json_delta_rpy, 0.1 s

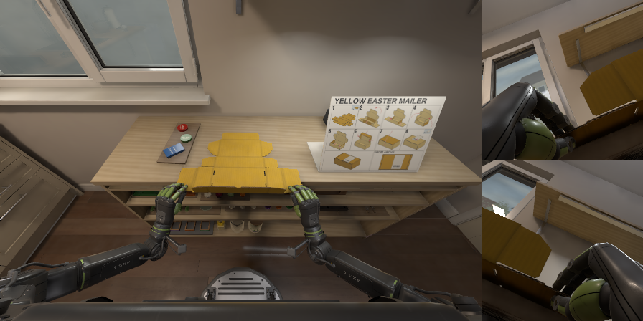R 421 -195 861, 94 32 -11, 11 1 99, 2, tips 15 39 125, 21 58 125, 4 55 126, -12 55 122, -28 57 109. L 430 221 862, 93 -35 -9, -10 -1 -99, 2, tips 15 -37 125, 21 -53 126, 4 -55 125, -13 -53 122, -28 -56 109. Base. Head 0 49. Camera 101 0 1402, 66 0 -75, 0 -100 0

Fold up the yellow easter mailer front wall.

{"right": {"position": {"x": -8.1, "y": 0.3, "z": 5.8}, "rotation": {"roll": 0.0, "pitch": 4.1, "yaw": 0.1}, "grip": 0.00, "index": {"index_x": 0.0, "index_y": -1.2, "index_z": 0.1}}, "left": {"position": {"x": -9.5, "y": 0.0, "z": 6.5}, "rotation": {"roll": 0.1, "pitch": 4.2, "yaw": 0.2}, "grip": 0.01, "middle": {"middle_x": 0.0, "middle_y": 1.5, "middle_z": 0.1}}}
